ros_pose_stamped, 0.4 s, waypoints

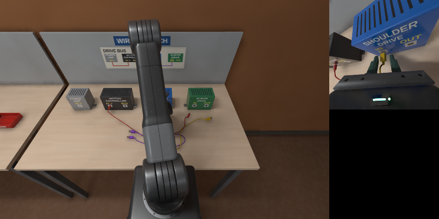R 572 66 56, 67 29 -68, -3 -91 -41, 32. Base. Head 0 48. Camera -89 0 777, 67 0 -74, 0 -100 0
pose: {position: {x: 0.5719, y: 0.0661, z: 0.0562}, orientation: {x: -0.913, y: 0.087, z: -0.349, w: 0.190}}
gripper: {position: 0.0318}
base: {forward: 0.0000, left: 0.0000, turn_left: 0.000}
head: {pan: -0.001, tilt: 0.837}

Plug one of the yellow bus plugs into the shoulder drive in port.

pose: {position: {x: 0.5749, y: 0.0723, z: 0.0523}, orientation: {x: -0.925, y: 0.001, z: -0.379, w: -0.003}}
